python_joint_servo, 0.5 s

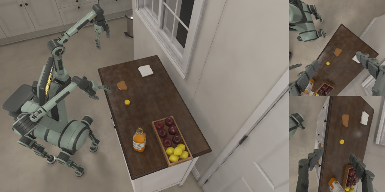R joints 142 13 -101 90 -48 64 -55, 464 152 1119, 26 43 -86, 70 53 47, 87. L joints 169 -5 122 62 13 115 128, 341 439 1287, 0 0 -100, 0 100 0, 116. Torso joints 269. Camera 1017 -536 2226, -22 56 -80, 93 37 1
right.servo_j([2.483, 0.227, -1.763, 1.577, -0.830, 1.116, -0.958])
right.gripper.move(0.087)
left.servo_j([2.954, -0.080, 2.121, 1.089, 0.223, 2.008, 2.228])
left.gripper.move(0.116)
torso.move(0.269)

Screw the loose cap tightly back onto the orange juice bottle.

right.servo_j([2.177, 0.211, -1.889, 1.601, -0.842, 0.454, -0.435])
right.gripper.move(0.070)
left.servo_j([2.953, -0.080, 2.121, 1.089, 0.223, 2.009, 2.229])
